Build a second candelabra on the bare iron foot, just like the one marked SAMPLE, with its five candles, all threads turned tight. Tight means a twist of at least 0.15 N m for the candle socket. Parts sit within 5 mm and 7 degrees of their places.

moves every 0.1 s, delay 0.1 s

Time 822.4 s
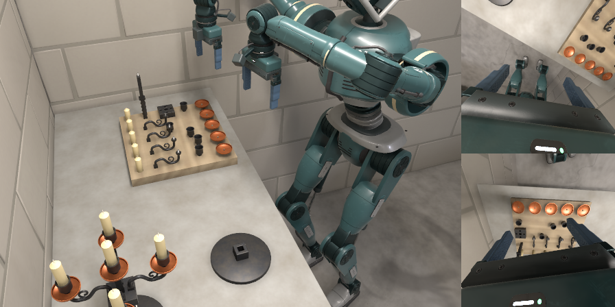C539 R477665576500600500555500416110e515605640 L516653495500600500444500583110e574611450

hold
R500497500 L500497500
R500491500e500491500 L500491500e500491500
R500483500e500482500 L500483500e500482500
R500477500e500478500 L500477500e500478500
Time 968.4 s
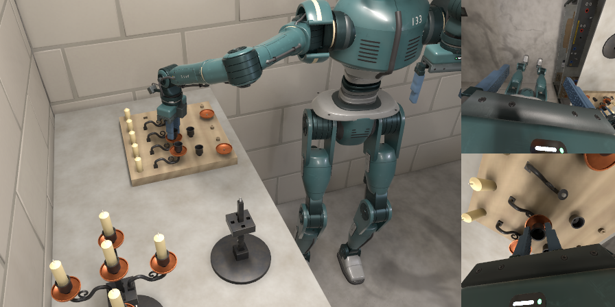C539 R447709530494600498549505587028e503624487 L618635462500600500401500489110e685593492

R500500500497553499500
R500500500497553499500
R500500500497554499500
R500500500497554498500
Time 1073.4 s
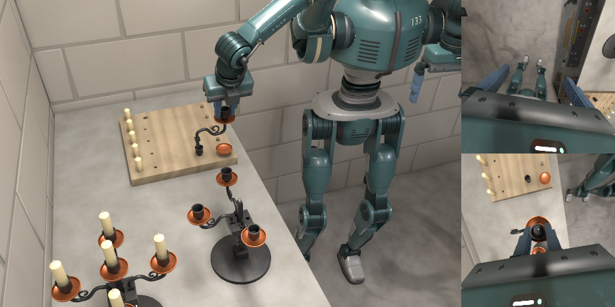C539 R492651475488594530595502531027e556570497 L618635462500600500401500489110e685593492

hold
R506498491
R513496481
R520494470e507507493
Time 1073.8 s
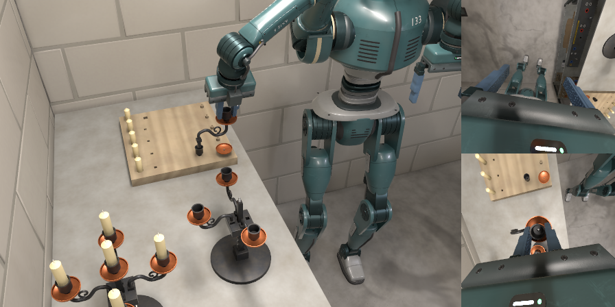C539 R494650473488595530595502531027e557570496 L618635462500600500401500489110e685593492

R525493462501500499500e511514488
R529492457e515520482
R530493455e512520483
R530492454e509523482
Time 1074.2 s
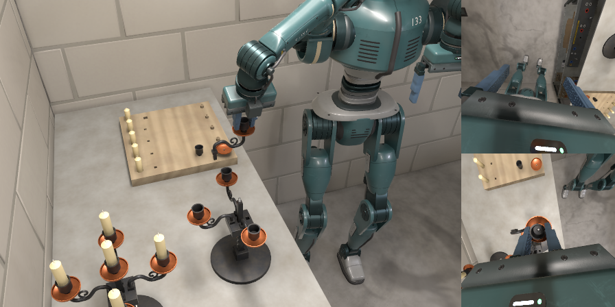C539 R505647455489594532595501531027e562577490 L618635462500600500401500489110e685593492

R531492454500500499500
R531493454
R529499457500500499500
R521519468
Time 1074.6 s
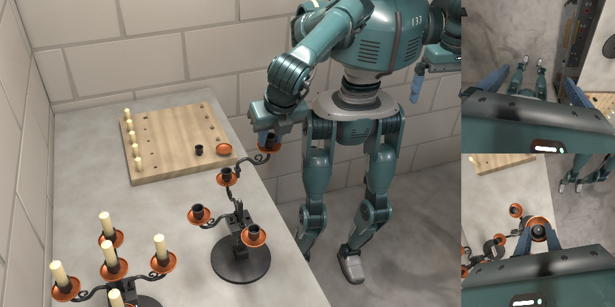C539 R519644435489594532595500532027e563587483 L618635462500600500401500489110e685593492

R512539480500501499500e499531484
R505547491
R501545497500500499500
R500535500
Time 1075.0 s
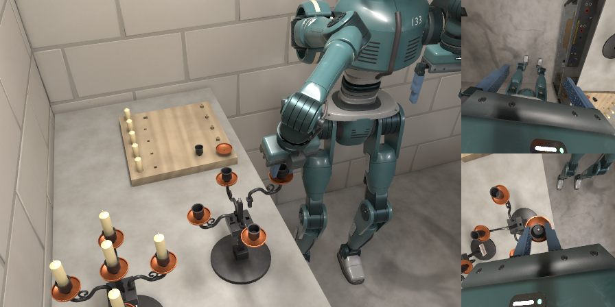C539 R524661427491594533595498531027e562600476 L618635461500600500401500489110e685593492

R500524501e505515495
R500512501500500500500
hold
hold
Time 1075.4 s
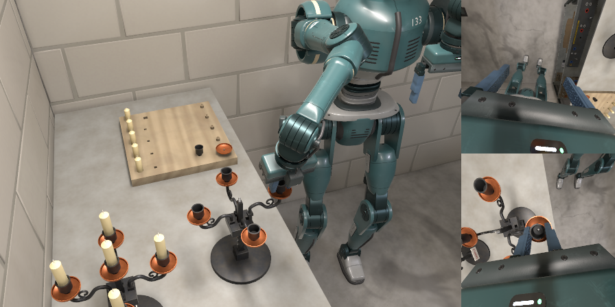C539 R524670427492594533595498531027e564606474 L618635462500600500401500489110e685594492

hold
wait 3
R499501506
R497502511500499501500
R498501509
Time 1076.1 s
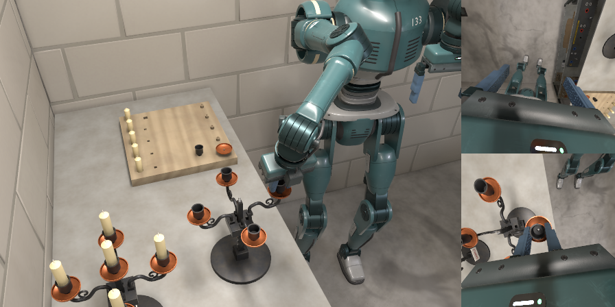C539 R524671428492594533595498531027e565605474 L618635462500600500401500489110e685594492

hold
hold
hold
hold
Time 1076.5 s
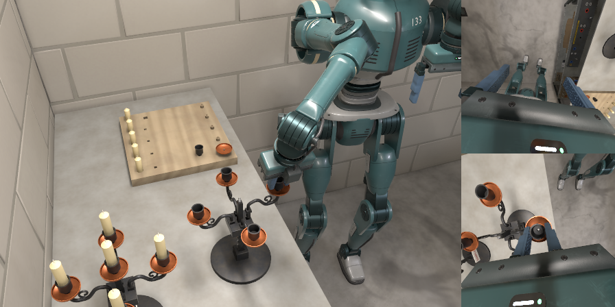C539 R523671430490594533595498532027e567604475 L618635462500600500401500489110e685594492

hold
R499500500
R498500500
R498501500
R499502500
R500502499
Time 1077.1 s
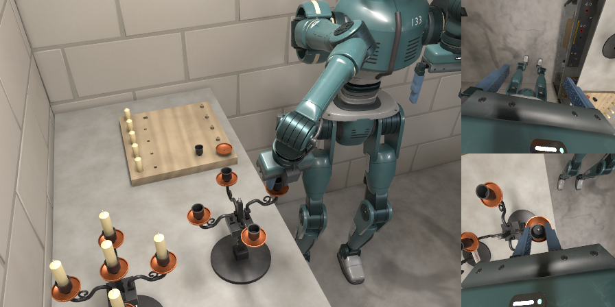C539 R523671430491594533595498532027e566604475 L618635462500600500401500489110e685594492

R500502499
R499503500
R499505500
R499505500
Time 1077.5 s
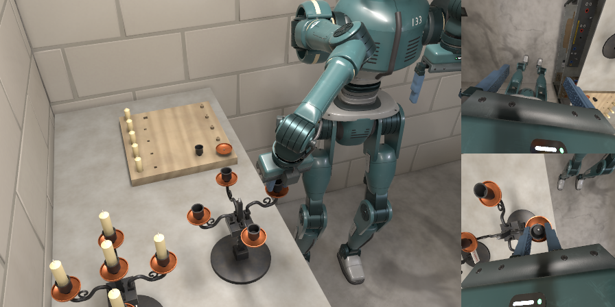C539 R523673430491594533595498532027e566605475 L618635462500600500401500489110e685594492

R499505500
R499505500
R500504500
R500504500
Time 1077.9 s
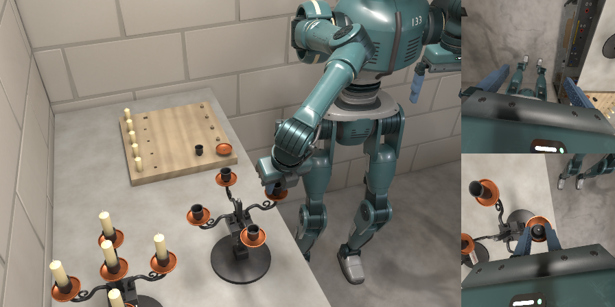C539 R522675430491594533595498532027e566606474 L618635462500600500401500489110e685594492

R500505500
R500505500
R500505499
hold
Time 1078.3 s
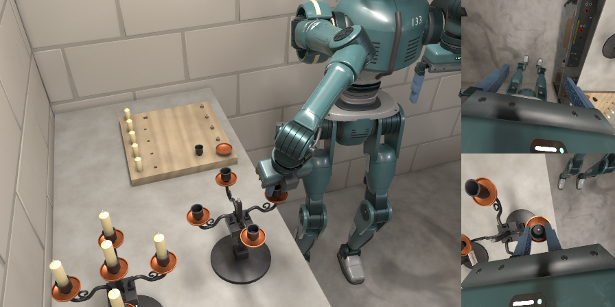C539 R523677430490594533595499532027e566607474 L618635462500600500401500489110e685594492

R498499500
R498499500
hold
hold
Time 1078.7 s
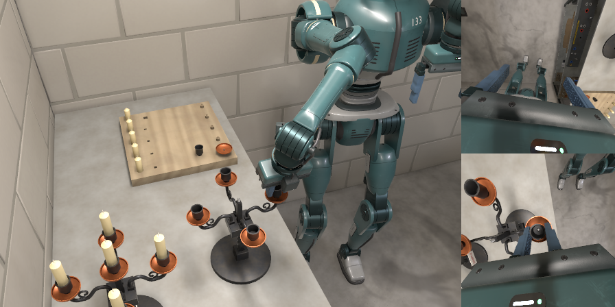C539 R523677430491594533595498532027e566607474 L618635462500600500401500489110e685594492

hold
hold
R499501499500500501539
hold
hold
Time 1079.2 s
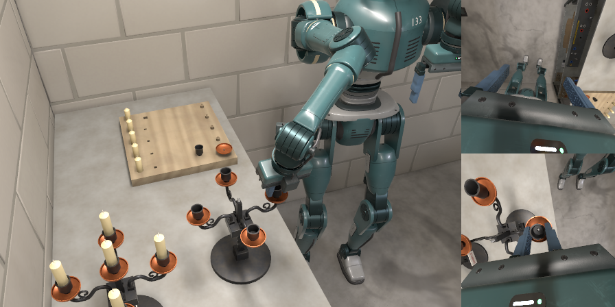C539 R522677430490594533595498532032e566608474 L618635462500600500401500489110e685594492

R500500500500500500500
hold
hold
hold
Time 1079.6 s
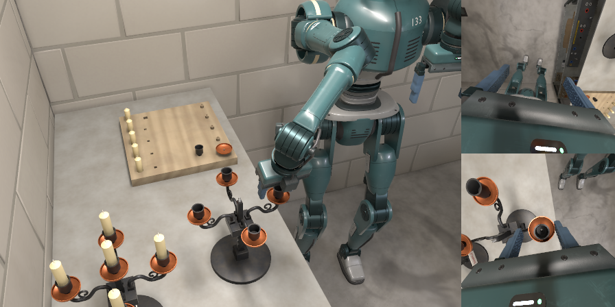C539 R522677430490594533595499532066e566608474 L618635462500600500401500489110e685594492

hold
R501493498
R502480493
R500476498499502500500
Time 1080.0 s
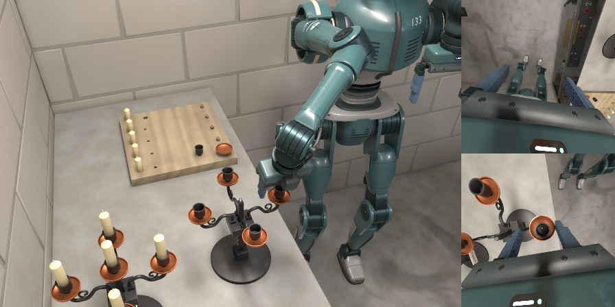C539 R523675429490594533595499532066e566607474 L618635462500600500401500489110e685594492

R496482512498505499500
R491495528497508499500
R487510541496510499500e515481511
R484520548495511499500e512483510
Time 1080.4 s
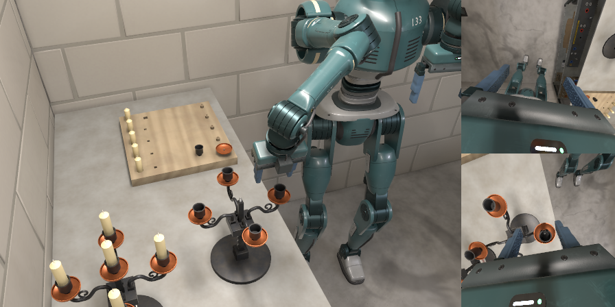C539 R520670437494595530597499523066e568601477 L618635462500600500401500489110e685594492

R483522550495512500500e507487508
R483522550496512500500e502489506
R483522550496512500500e496491503
R483522550495512500500e491491502
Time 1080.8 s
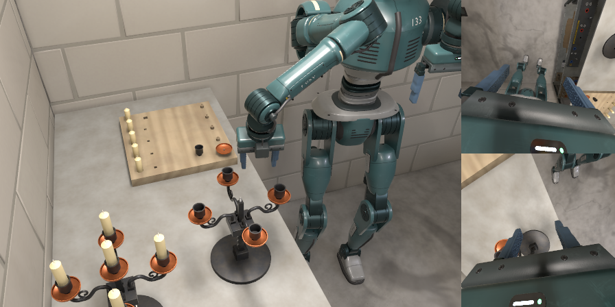C539 R512679459500597523600499506066e571595480 L618635462500600500401500489110e685594492

R483522550495512501500e485492501
R483521549496511501500e479493500
R482521549496511501500e471494499
R482522549496512501500e464494499
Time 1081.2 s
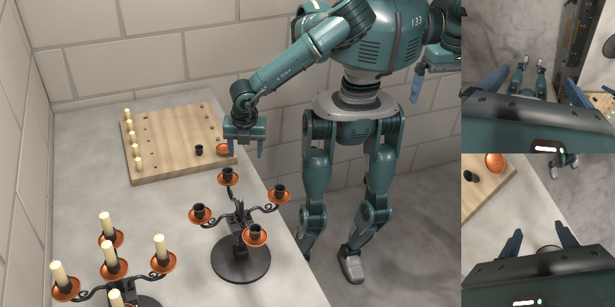C539 R505689481503599515599499488066e565591481 L618635462500600500401500489110e685594492

R482521549495512502500
R482521550495512502500
R482522550496512502500
R483521547496511502500
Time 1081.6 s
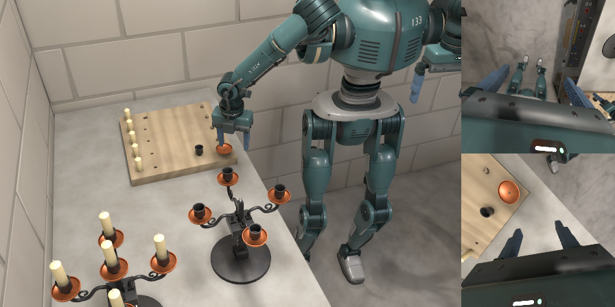C539 R496699504502600507595500469066e545588482 L618635462500600500401500489110e685594492

R484519545496510502500
R486516538497509502500e449505520
R489512528498506502500
R494507516499503501500
